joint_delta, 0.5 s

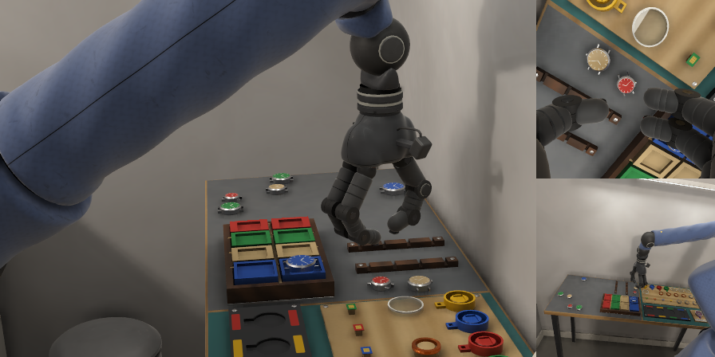R joints 138 41 -131 118 -68 27 -15, 664 -265 80, 0 0 -100, -100 8 0, 31, tips 0 -28 159, 15 26 160, -15 26 160. Torso joints 415. Base. Camera -156 -1076 550, 58 75 -32, 78 -62 -5

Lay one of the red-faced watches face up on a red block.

R469509515502494477363501t500500500i500500500m500500500 B500500500
